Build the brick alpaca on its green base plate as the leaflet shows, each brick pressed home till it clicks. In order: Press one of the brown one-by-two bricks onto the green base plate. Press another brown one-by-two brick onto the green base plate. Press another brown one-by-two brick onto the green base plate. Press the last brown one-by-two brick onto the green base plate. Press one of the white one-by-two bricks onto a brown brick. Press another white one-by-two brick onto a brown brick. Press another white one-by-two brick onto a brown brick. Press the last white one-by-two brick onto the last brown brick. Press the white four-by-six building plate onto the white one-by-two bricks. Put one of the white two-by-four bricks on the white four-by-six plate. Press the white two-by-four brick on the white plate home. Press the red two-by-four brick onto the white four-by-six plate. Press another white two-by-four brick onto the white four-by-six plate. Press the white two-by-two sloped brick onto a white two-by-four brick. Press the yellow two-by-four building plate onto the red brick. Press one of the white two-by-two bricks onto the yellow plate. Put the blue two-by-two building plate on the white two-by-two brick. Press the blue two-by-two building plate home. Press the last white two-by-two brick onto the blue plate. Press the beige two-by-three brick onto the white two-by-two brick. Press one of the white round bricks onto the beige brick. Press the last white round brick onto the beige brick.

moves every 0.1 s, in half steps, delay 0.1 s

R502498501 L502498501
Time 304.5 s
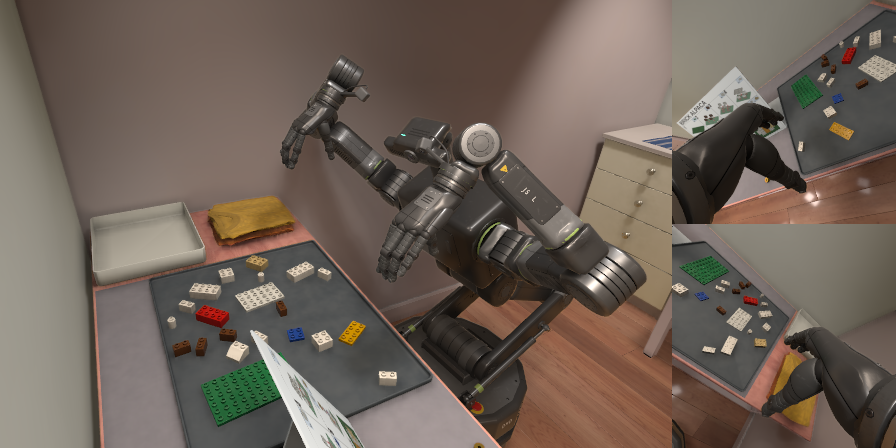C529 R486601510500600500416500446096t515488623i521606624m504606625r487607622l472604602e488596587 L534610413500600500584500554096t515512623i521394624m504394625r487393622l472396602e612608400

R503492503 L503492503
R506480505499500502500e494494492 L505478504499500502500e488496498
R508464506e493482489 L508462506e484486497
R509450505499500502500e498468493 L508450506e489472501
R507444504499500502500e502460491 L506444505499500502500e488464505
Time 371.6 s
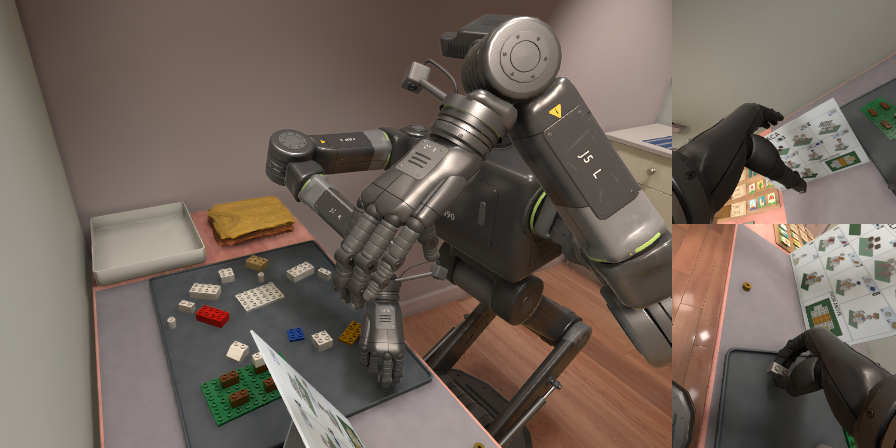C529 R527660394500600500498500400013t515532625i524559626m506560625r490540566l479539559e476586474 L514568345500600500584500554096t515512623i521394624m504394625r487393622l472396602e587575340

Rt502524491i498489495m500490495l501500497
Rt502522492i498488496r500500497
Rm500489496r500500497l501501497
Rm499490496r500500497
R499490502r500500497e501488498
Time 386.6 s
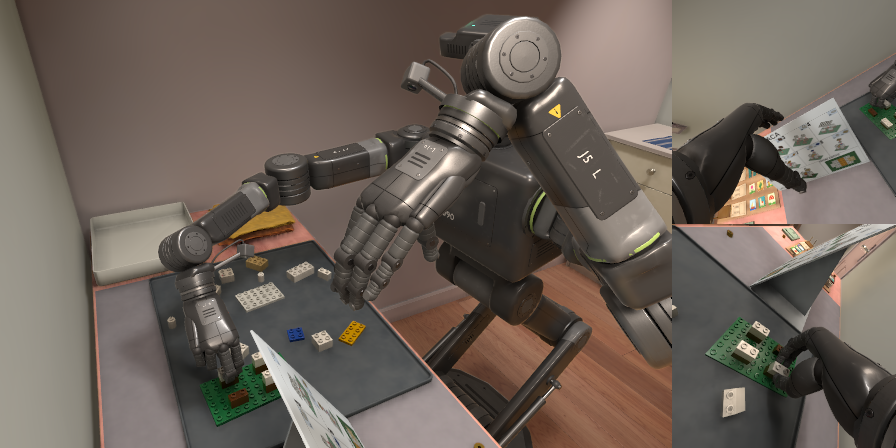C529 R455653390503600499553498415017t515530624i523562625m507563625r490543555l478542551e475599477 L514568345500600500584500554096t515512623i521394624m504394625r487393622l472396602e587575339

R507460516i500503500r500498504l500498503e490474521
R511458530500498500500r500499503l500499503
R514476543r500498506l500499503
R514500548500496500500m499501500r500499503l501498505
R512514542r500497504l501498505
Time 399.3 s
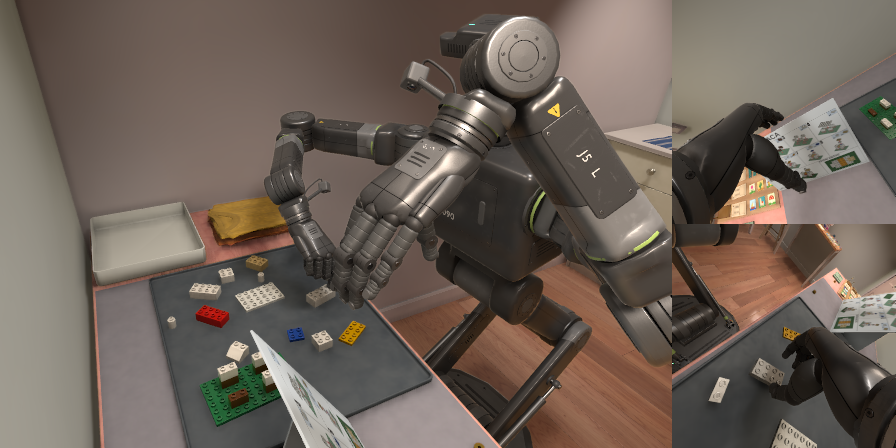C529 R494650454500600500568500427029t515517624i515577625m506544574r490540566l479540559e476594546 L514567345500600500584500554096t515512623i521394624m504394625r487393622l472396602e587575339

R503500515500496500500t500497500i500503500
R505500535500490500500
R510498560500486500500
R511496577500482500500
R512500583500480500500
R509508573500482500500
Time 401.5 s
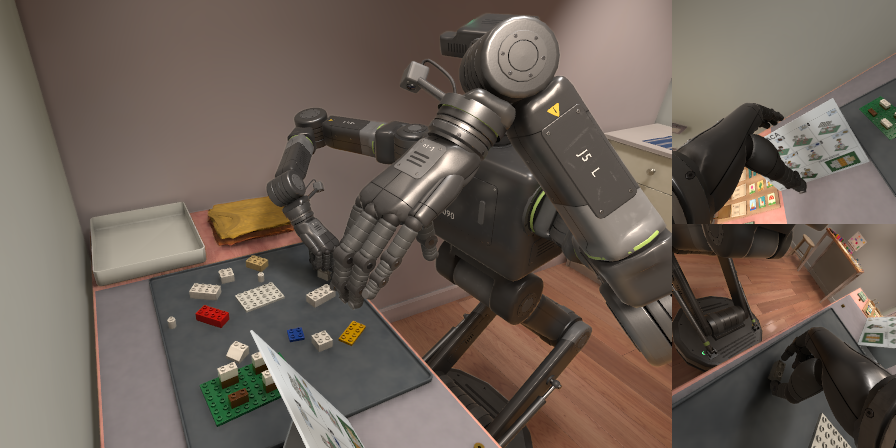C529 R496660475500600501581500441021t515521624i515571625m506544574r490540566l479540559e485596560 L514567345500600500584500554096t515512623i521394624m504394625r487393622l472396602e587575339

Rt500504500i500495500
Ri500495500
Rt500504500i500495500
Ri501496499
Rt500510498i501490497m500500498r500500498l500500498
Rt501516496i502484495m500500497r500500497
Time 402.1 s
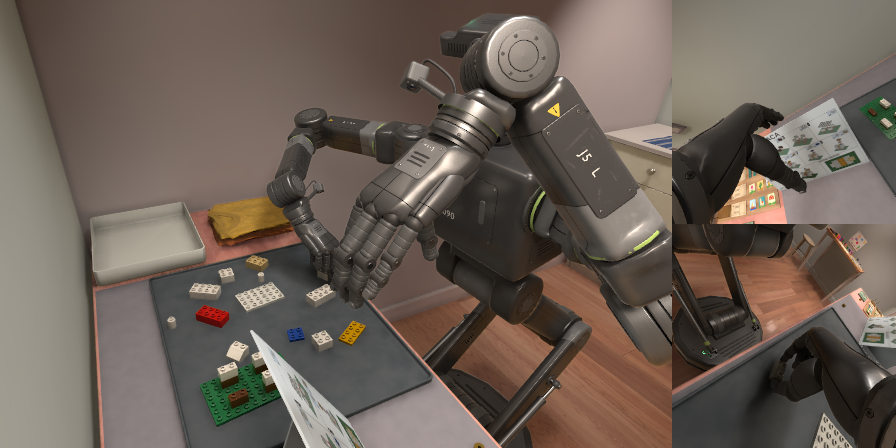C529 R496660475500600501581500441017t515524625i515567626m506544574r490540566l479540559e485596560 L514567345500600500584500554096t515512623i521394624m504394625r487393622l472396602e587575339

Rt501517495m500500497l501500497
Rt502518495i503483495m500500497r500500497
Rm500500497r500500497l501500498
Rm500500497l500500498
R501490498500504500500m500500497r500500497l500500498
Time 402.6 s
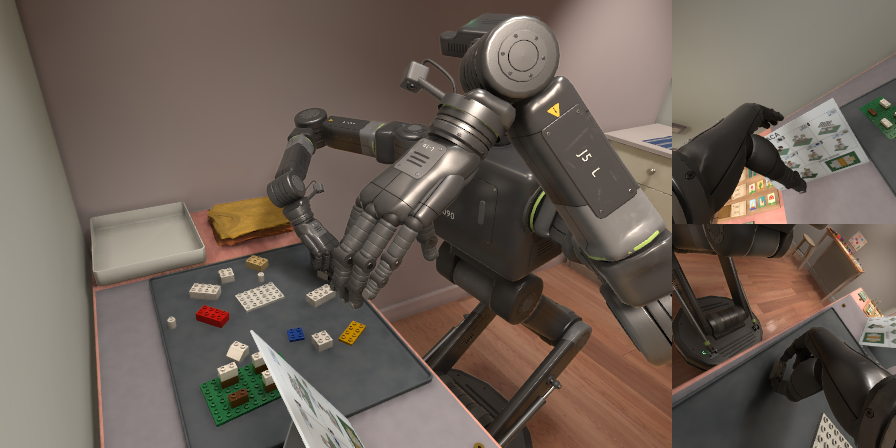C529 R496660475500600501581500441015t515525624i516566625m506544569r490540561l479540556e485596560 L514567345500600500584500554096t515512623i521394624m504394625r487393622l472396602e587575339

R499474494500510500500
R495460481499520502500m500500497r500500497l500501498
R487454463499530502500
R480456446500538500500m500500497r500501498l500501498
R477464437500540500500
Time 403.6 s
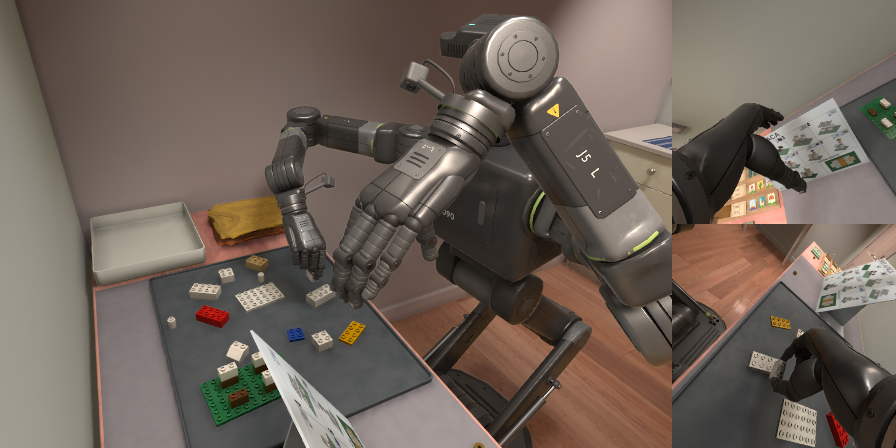C529 R488647454500600501545501411015t515525624i516566625m506545563r490542557l478542551e479592551 L514568345500600500584500554096t515512623i521394624m504394625r487393622l472396602e587575339

R475484430500542500500
R475488430500540500500
R472490430500540500500
R472490430499540502500
R474490431499540502500e480482434
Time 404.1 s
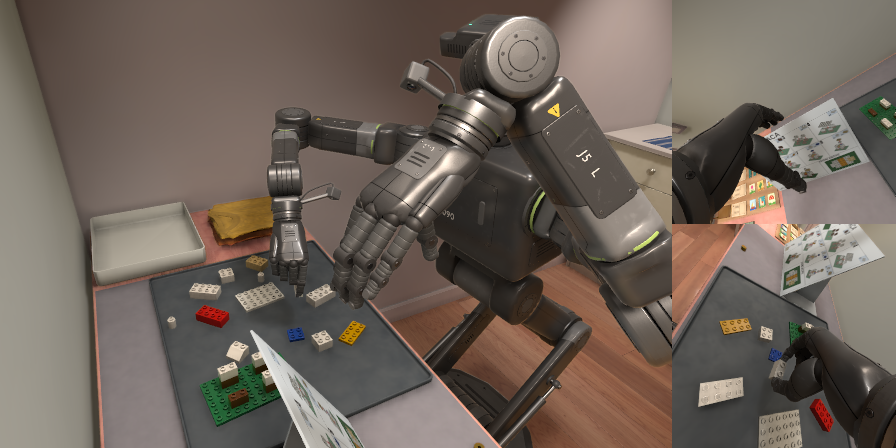C529 R481644436500600501512501401015t515525624i516566625m506545563r490542556l478542551e472590537 L514567345500600500584500554096t515512623i521394624m504394625r487393622l472396602e587575339

R475492430500542500500
R474492429500542500500
R474494429502542501500
R472494430500540503500
R474496431499540502500
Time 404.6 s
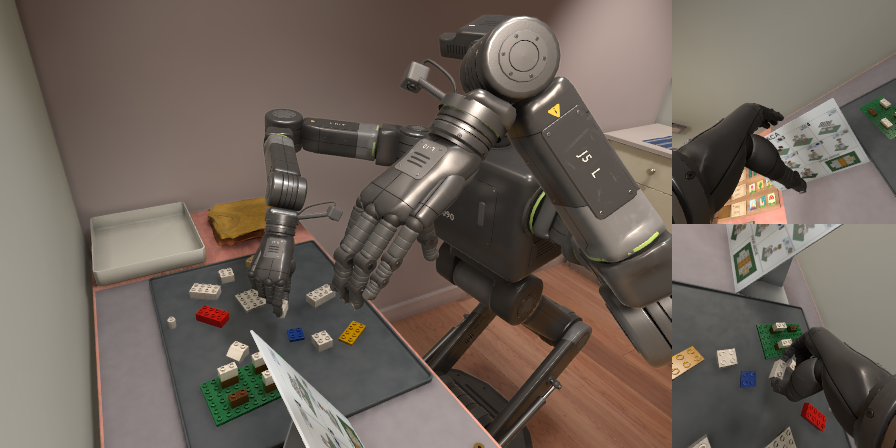C529 R474643416500600502473502404015t515525624i516566625m506545563r490542556l478542551e468586515 L514567345500600500584500554096t515512623i521394624m504394625r487393622l472396602e587575339

R474498431499540502500
R474500431500542500500e504494414
R472500430500542500500e509494408
R472502430500540500500e513496409
R474506431499540502500
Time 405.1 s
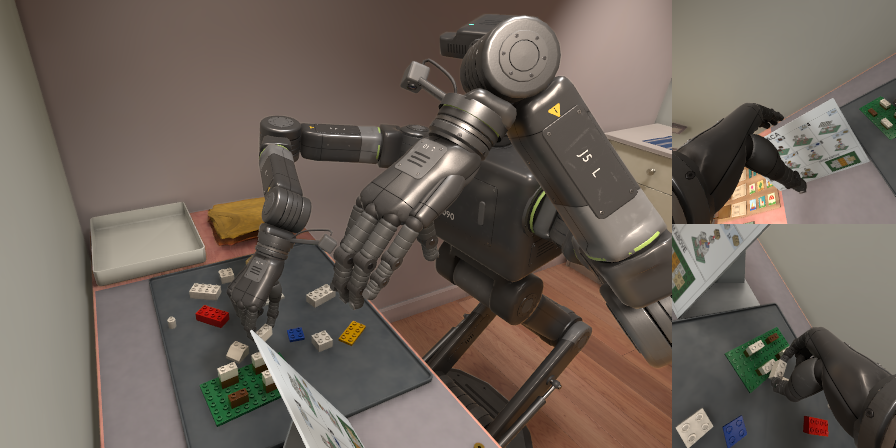C529 R468643400501600502444502417015t515525624i516566625m506545563r490542556l478542551e469585498 L514567345500600500584500554096t515512623i521394624m504394625r487393622l472396602e587574339

R474510431499540502500
R473514433499540502500t503517495r500501500
R478520442500536500500
R483526457500532500500
R489528475499522502500
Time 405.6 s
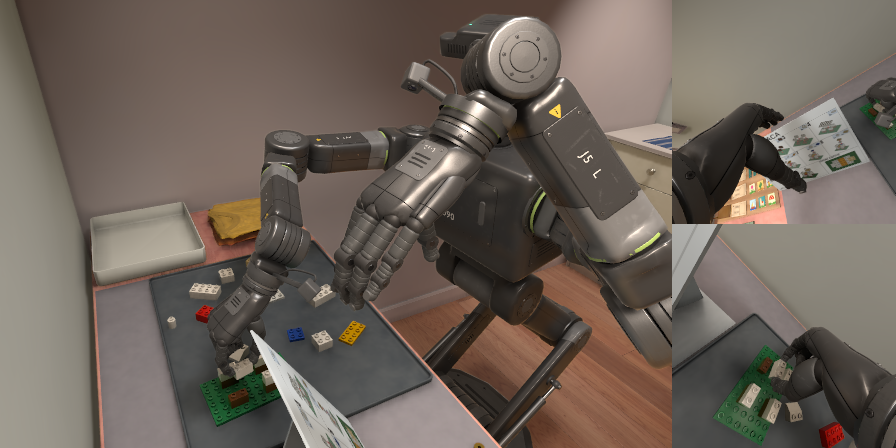C529 R462646383502600502420503440015t516525624i516566625m506545563r490543556l478542551e475588476 L514568344500600500584500554096t515512623i521394624m504394625r487393622l472396602e587575339

R495522491499510502500
R499512502
R502506504
hold
hold
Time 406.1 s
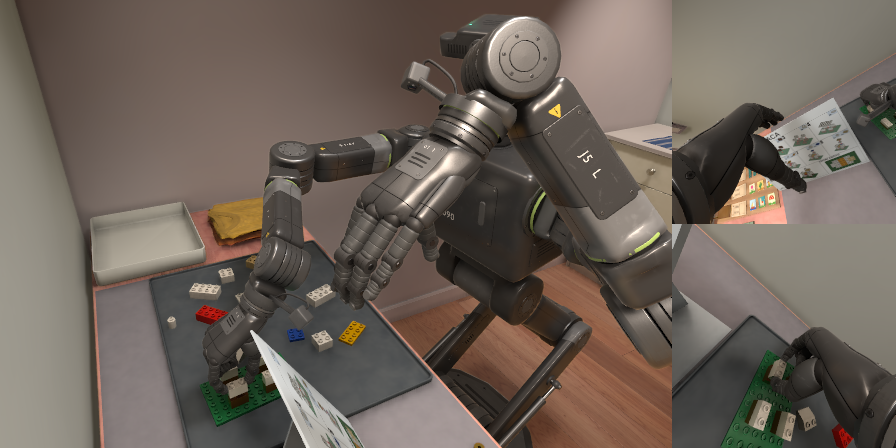C529 R461651379502600501414502448015t517525624i516566625m506545563r490543556l478542551e478591471 L514567345500600500584500554096t515512623i521394624m504394625r487393622l472396602e587575339

R500498503
hold
R500498503
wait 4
R499496504
hold
hold
R502498504
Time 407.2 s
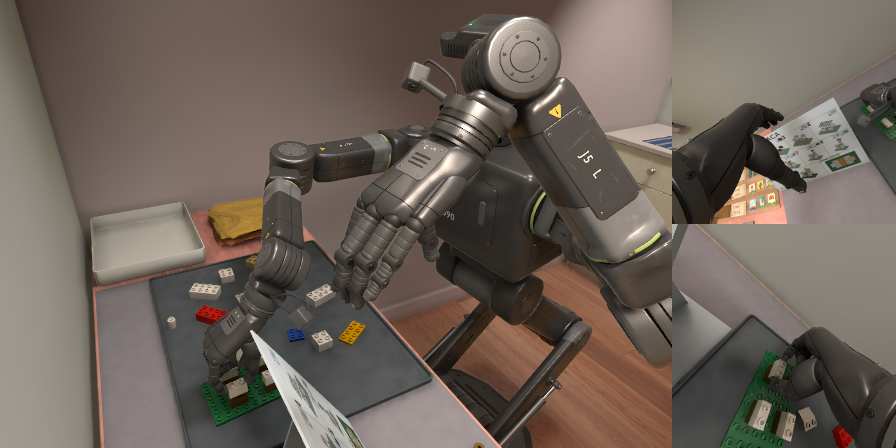C529 R461651379502600501414502448015t517525624i516566625m506545563r490543556l478542551e478591471 L514568345500600500584500554096t515512623i521394624m504394625r487393622l472396602e587575339

Rt501517496
hold
R500498503499498502500
R501500506499496504500
R502502507499494504500
R502504507
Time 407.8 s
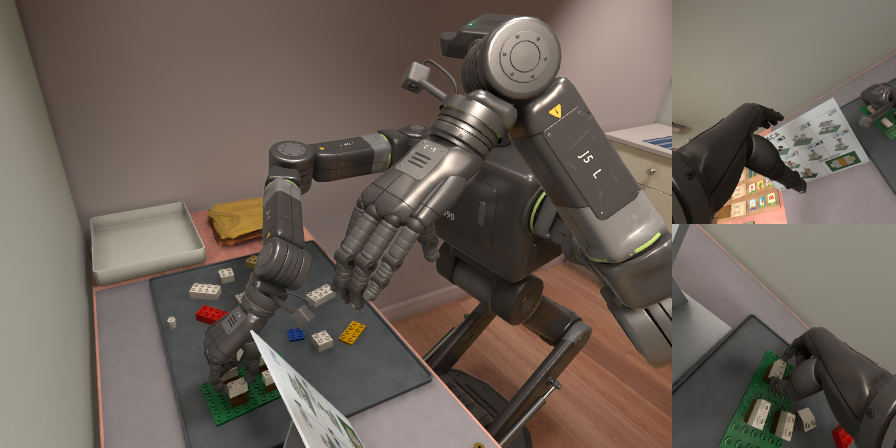C529 R461652380500600501416500446015t517525624i516566625m506545563r490543556l478542551e477591472 L514568345500600500584500554096t515512623i521394624m504394625r487393622l472396602e587575339

R500504503
R500504503
R502504501
R500506503
R500506503
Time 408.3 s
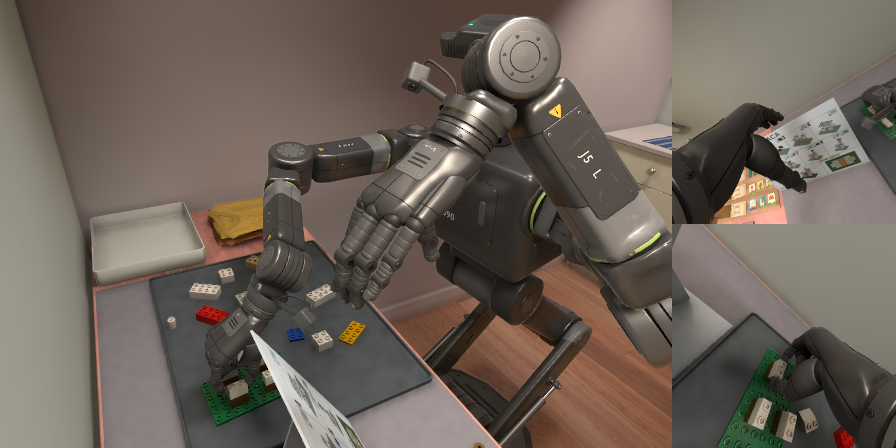C529 R461653380499600501416500446015t517525624i516566625m506545563r490543556l478542551e477592472 L514567345500600500584500554096t515512623i521394624m504394625r487393622l472396602e587575339

R500510503e503500497
R500514503
R502514501
R500514503
hold
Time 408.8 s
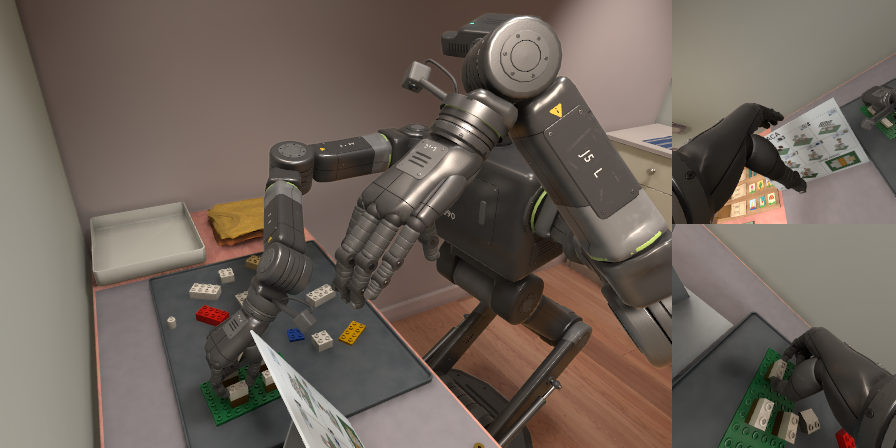C529 R461654380499600500416499446015t516525624i516566625m506545563r490543556l478542551e477592472 L515567345500600500584500554096t515512623i521394624m504394625r487393622l472396602e587574339

hold
R500506503t500513497i501487497
R502500504t500504499i500496499
R502498504t500499500i500501500
Ri501501500
Rt501498500i501502500
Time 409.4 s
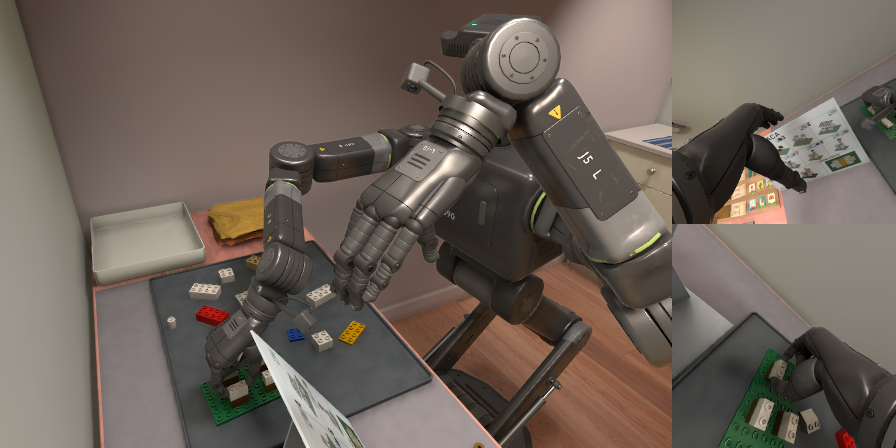C529 R461654380500600501416500446017t516524624i515568625m507545563r490543556l478542551e477592472 L514568344500600500584500554096t515512623i521394624m504394625r487393622l472396602e587575339

R502496504t500498500i500502500
R501482506500496500500t500496500i500504500
R499468510500490500500t500497500i500503500
R501458527497482500500t500498500m500500502r500499501l500499501
R502460544497476500500i500501500m500499505r500500503
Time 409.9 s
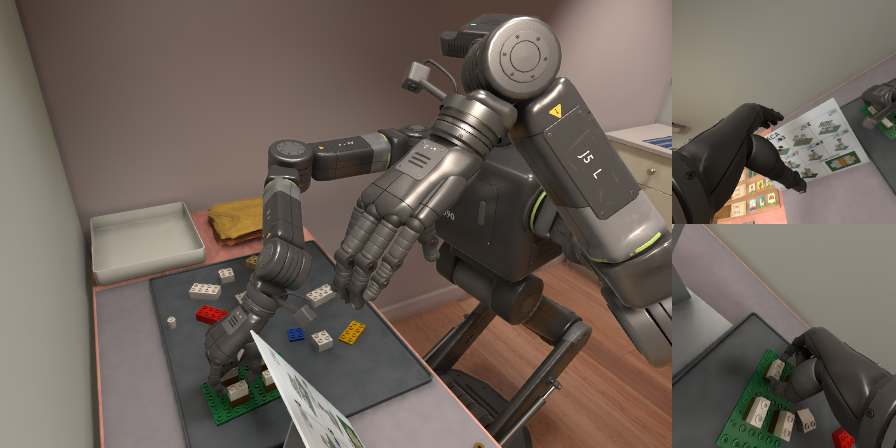C529 R460652381499600501418500443023t516520624i516572625m507545563r490543556l478542551e476591474 L514567344500600500584500554096t515512623i521394624m504394625r487393622l472396602e587574339

R500466547500478500500t499500500i499501500m500500506r500499504l500498505
R499476536500482500500m500500506r500497504l500499504
R502488520t499500500m500500506r500498506l501498504
Ri500501500m500499505l501499503
Rr500500504l501499503
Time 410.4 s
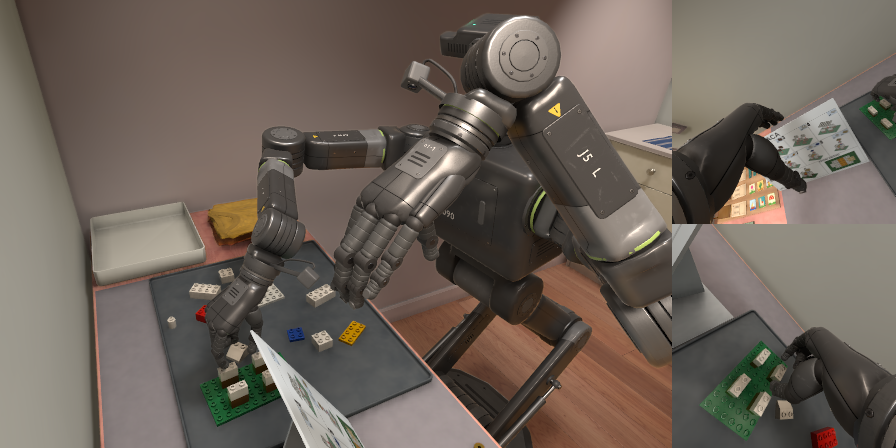C529 R460645389499600500428499431024t516520624i515573625m507544571r490540561l478540556e472587485 L514567345500600500584500554096t515512623i521394624m504394625r487393622l472396602e587574339

hold
Rr500500502
Rt500499500i500502500l500500501
Rt499492501i499509501
Rt499481501i499521501
Rt500473499i500526499
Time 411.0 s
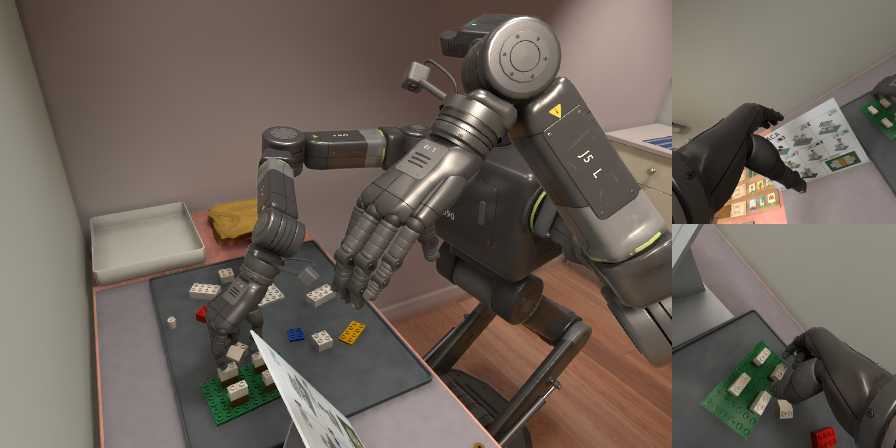C529 R460645389499600500428499431036t515512625i514583627m507543574r490540566l479539559e472587485 L514567345500600500584500554096t515512623i521394624m504394625r487393622l472396602e587574339

Rt501478498i501522497
Rt500484497
Rt500492499
hold
hold
R499482510500492500500t500508502i500493502
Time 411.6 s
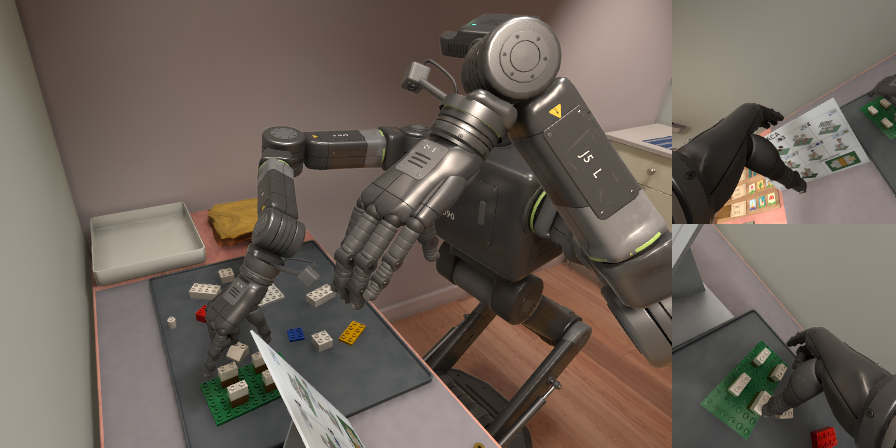C529 R460645389499600500428499431072t515487623i515605624m507543574r490540566l479539559e472587485 L514567345500600500584500554096t515512623i521394624m504394625r487393622l472396602e587574339

R500470521500484500500t500514502i500486502e494482526
R500468544500472500500t500516500i500483497e488482555
R501480564500464500500t500512496i500488494e486490577
R501488574500460500500t500507495i500497497
R500494575500460500500t500503495i500499497
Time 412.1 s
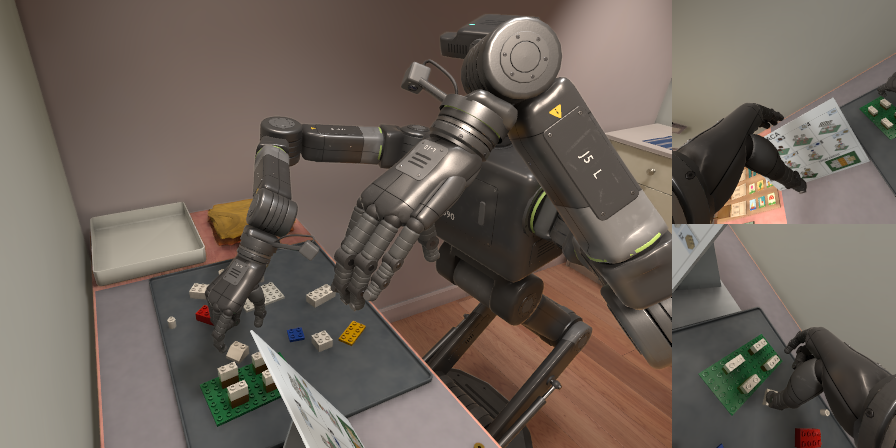C529 R460640398499600500443499418045t515505622i515586621m507543574r490540566l479539559e469584495 L514568345500600500584500554096t515512623i521394624m504394625r487393622l472396602e587575339

R500498575500458497500t500504502i500495500r500500499l500501500
R500502575500458497500t500499502i500498498r499500500
R501504574500460500500t500500498
R502508572500460500500t499500496
R501510574501458498500
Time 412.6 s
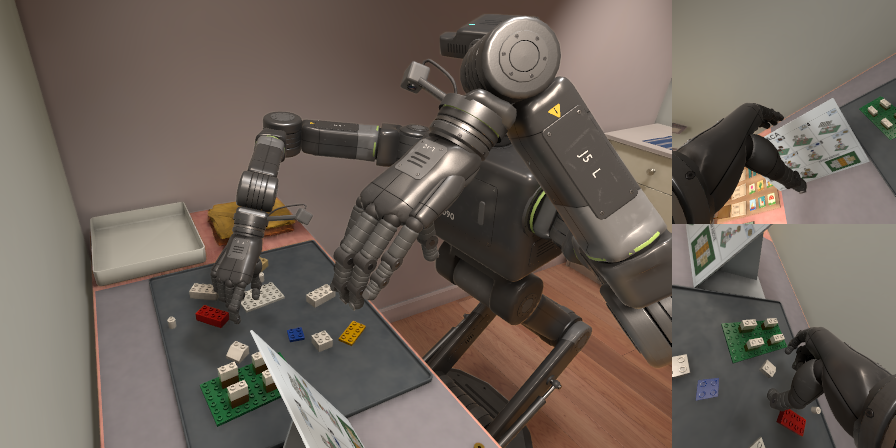C529 R460641418499600500478500402041t515508619i515585619m507543574r490540566l478539559e468588520 L514567345500600500584500554096t515512623i521394624m504394625r487393622l472396602e587575339

R501512574501458498500t500500499r501500500
R499512572500458500500
R501514571500458500500e515516554
R501518571500458500500e514514546
R501522571502458501500
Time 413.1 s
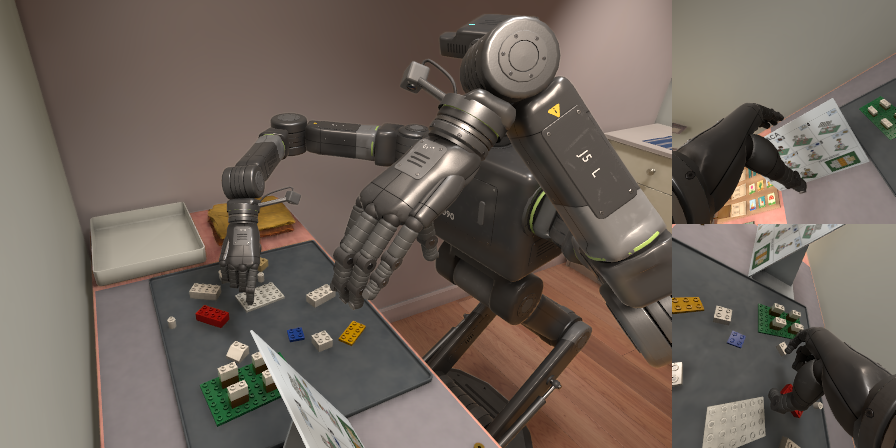C529 R459644434500600499510499401041t515508618i515586619m507543574r490540566l478539559e471592533 L514567345500600500584500554096t515512623i521394624m504394625r487393622l472396602e587575339

R500526568502458501500
R500528565500458500500
R501536561501458498500
R500542552500462500500
R500540534502468501500
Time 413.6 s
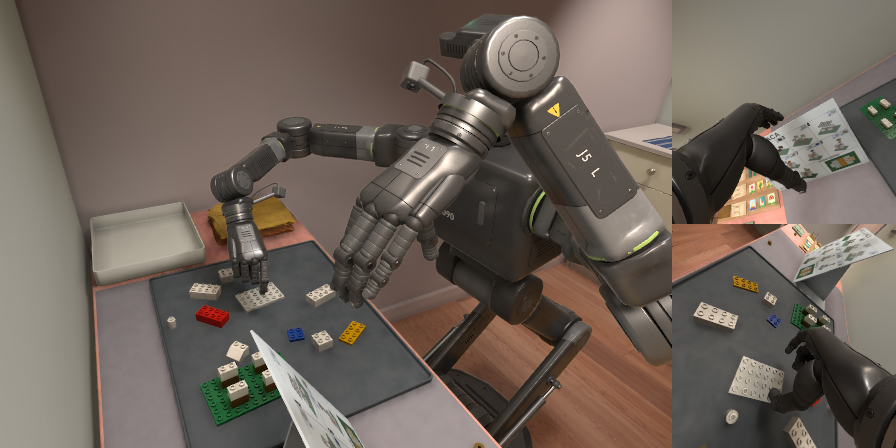C529 R459653452500600500547500412041t515508618i515586619m507543574r490540566l478539559e474598542 L514567345500600500584500554096t515512623i521394624m504394625r487393622l472396602e587575339

R502534517502478501500
R503520505500488500500
hold
hold
hold
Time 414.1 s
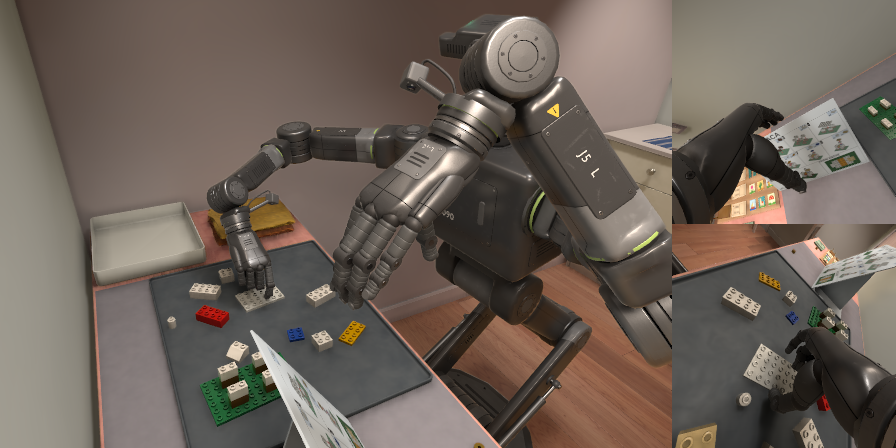C529 R459658454500600500556500417041t515508618i515586619m507543574r490540566l478539559e474600541 L514567345500600500584500554096t515512623i521394624m504394625r487393622l472396602e587575339

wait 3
R501498498
hold
R501498498
hold
hold
R503508500
R503520500
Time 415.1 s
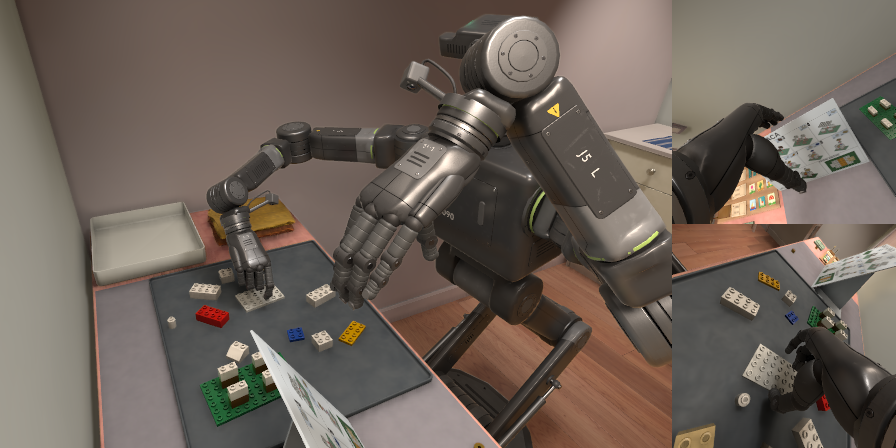C529 R459659453500600500556500417041t515508618i515586619m507543574r490540566l478539559e474601541 L514567345500600500584500554096t515512623i521394624m504394625r487393622l472396602e587575339

R503528500
R502526501
R502518501
R503510500e496500492
R503508500e497496495
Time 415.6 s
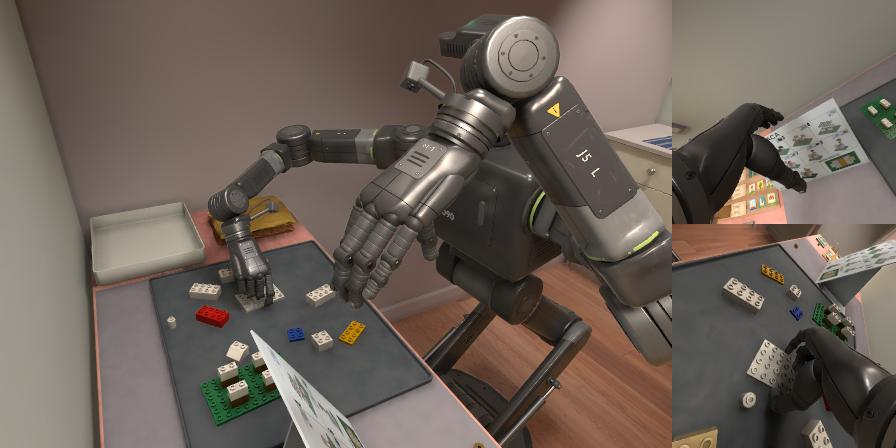C529 R459664453500600500556500417041t515508618i515586619m507543574r490540566l478539559e474603541 L514567345500600500584500554096t515512623i521394624m504394625r487393622l472396602e587575339

Ri500501500
hold
Rt499500500
hold
Rt499505493i500496492
hold
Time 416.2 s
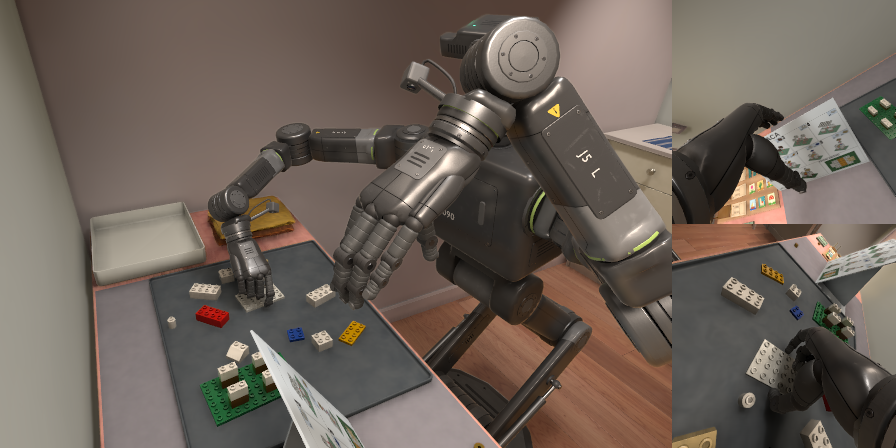C529 R458664453499600500556500417042t516507618i515585619m507543574r490540566l478539559e474601540 L514568345500600500584500554096t515512623i521394624m504394625r487393622l472396602e587575340

Rt500505492i500495492
Rt500504503i500495504m500500499r500500499
R503496503500500500500i500496505m500500498r500500498l501500498
Rt500506499i501493499m500500497r500500497
Rl500500498
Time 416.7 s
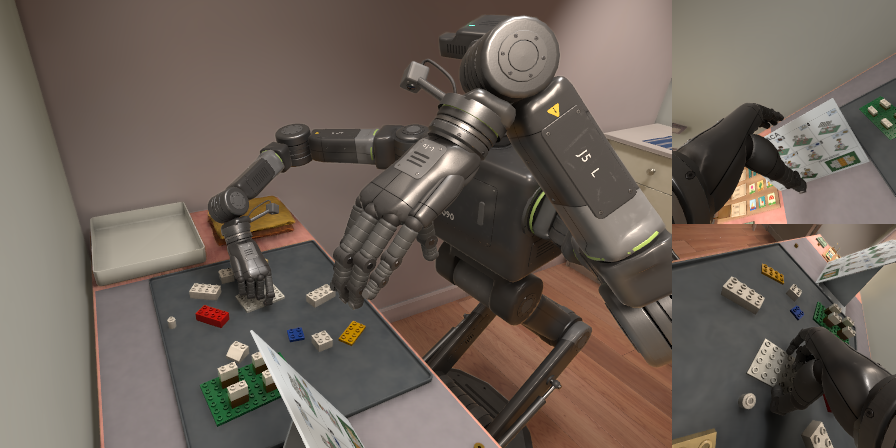C529 R459664453500600499556500417035t515512614i515581615m507543573r490540565l479539559e474602540 L514567345500600500584500554096t515512623i521394624m504394625r487393622l472396602e587575339

Rm500500498
Rt501506498r499501498l500500499
R502500501t500506498i501492498m500500498l500500499
R503496500
R503490500t500508499i501490498m500500498r500500498l500501498
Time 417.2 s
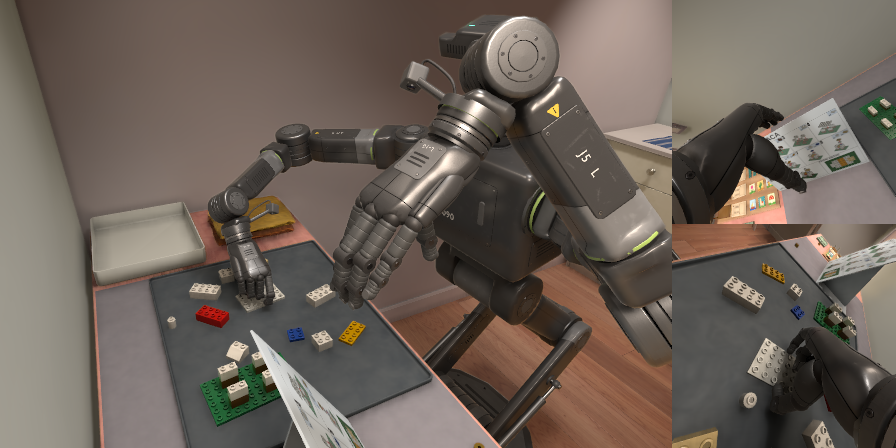C529 R459665453500600500556500417035t516513611i515582612m507543569r490541562l478540556e474602540 L514567345500600500584500554096t515512623i521394624m504394625r487393622l472396602e587575339

R501478498
R501468493t500510498i501489497m500500498
R503454471501500498500
R505444447501502498500t500512498i501488497r500501499l501500499
R506440421503502497500t501513498i502487497m500501499r500501498
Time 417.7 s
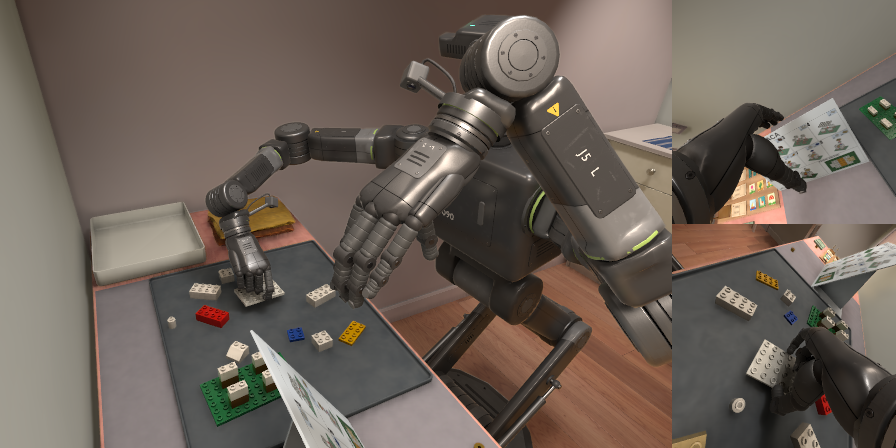C529 R459658450501600500556500417035t515512611i515581612m507543567r490541560l478541555e473600539 L514567345500600500584500554096t515512623i521394624m504394625r487393622l472396602e587575339

R507448407503502497500
R509456396503502497500t501515497i502486496m500501498l500500499e477482405
R507464391501504498500e482482399
R509470390501504498500t501516497i502484496r500501499l500501499e488484393
R510476388500502497500e494490388
